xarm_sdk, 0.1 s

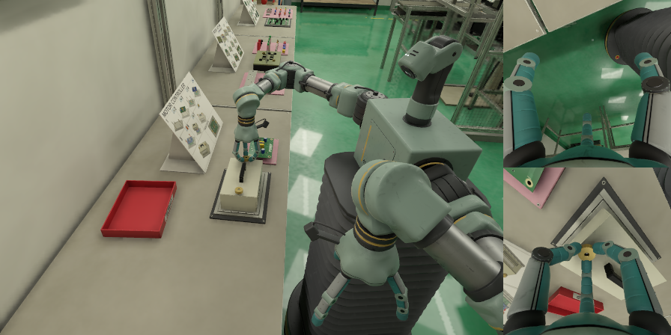R 443 -300 110, 0 0 -100, -4 100 0, 20, tips 0 -18 146, 15 9 146, -16 8 145. L 299 397 311, 0 0 -100, 0 -100 0, 142, tips 0 82 147, 71 -41 147, -71 -41 147. Base. Camera 504 694 823, -7 -79 -61, -100 7 1
right.set_servo_cartesian([443.1, -300.0, 109.8, 179.9, -0.2, -177.6])
right.set_gripper_position(119)
right.move_thumb(0.0, -18.2, 145.6)
right.move_index(14.8, 9.3, 146.0)
right.move_middle(-16.2, 8.4, 145.3)
left.set_servo_cartesian([298.8, 396.5, 311.1, 179.9, 0.1, 0.0])
left.set_gripper_position(850)
left.move_thumb(0.0, 82.0, 146.6)
left.move_index(71.1, -41.0, 146.5)
left.move_middle(-71.1, -41.1, 146.5)
base.move(0.0, 0.0, 0.0)

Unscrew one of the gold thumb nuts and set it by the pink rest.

right.set_servo_cartesian([444.1, -299.8, 110.7, 180.2, 0.1, -142.1])
right.set_gripper_position(31)
right.move_thumb(0.0, 2.8, 134.6)
right.move_index(-12.1, -7.5, 126.1)
right.move_middle(9.6, -5.4, 128.4)
left.set_servo_cartesian([299.0, 396.4, 311.1, 179.9, 0.2, 0.0])
base.move(0.1, 0.2, 0.0)
